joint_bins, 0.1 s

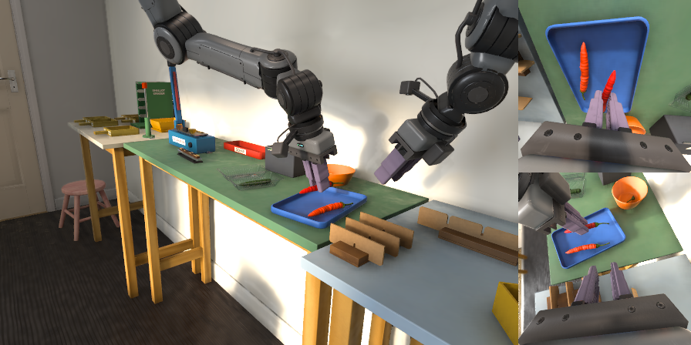R joints 68 54 -123 92 -15 13 -139, 404 -221 104, 7 59 -80, 100 -10 2, 24. L joints 30 5 -80 77 -29 -71 105, 371 -81 54, 36 0 -93, 5 100 2, 13. Torso joints 592. Base. Camera -158 -547 276, 59 76 -28, 79 -61 1

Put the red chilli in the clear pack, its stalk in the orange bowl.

127 127 129 129 128 126 129 65 132 132 124 133 124 132 121 29 128 128 128 128
